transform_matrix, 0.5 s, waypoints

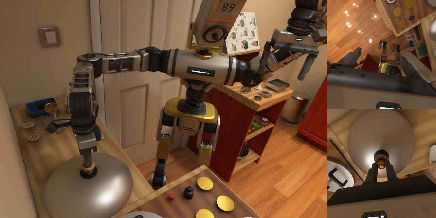R 537 -325 124, 0 0 -100, -81 -59 0, 24. L 334 226 431, 0 0 -100, 0 -100 0, 110. Base. Camera 1012 -55 656, -84 -8 -53, -16 98 10
right matrix: 0.585 -0.811 -0.001 0.537 -0.811 -0.585 0.000 -0.325 0.000 0.001 -1.000 0.124; gripper: 0.024
left matrix: 1.000 0.001 0.001 0.334 0.001 -1.000 0.000 0.226 0.001 0.000 -1.000 0.431; gripper: 0.110
base: 0.000 0.000 0.000

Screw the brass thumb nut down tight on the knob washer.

right matrix: -0.541 -0.841 0.000 0.536 -0.841 0.541 0.001 -0.325 -0.001 0.001 -1.000 0.122; gripper: 0.000
left matrix: 1.000 0.001 0.001 0.335 0.001 -1.000 0.000 0.226 0.001 0.000 -1.000 0.431
